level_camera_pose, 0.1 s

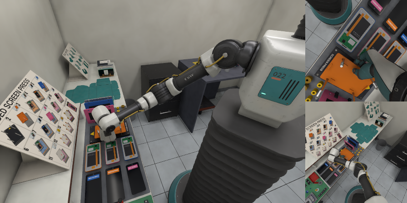R -224 666 571, -20 69 69, 25 72 -65, 0, tips 14 42 123, 23 56 126, 6 55 126, -10 43 56, -22 42 51. Base. Camera 702, 2 60 80, 100 -3 0
R444667393480569569525572435000t500500500i500500500m500500500r500500500l500500500 B500500500

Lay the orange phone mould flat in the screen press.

R444667392481571568526570434000t502532482i496480491m498481487r500499500
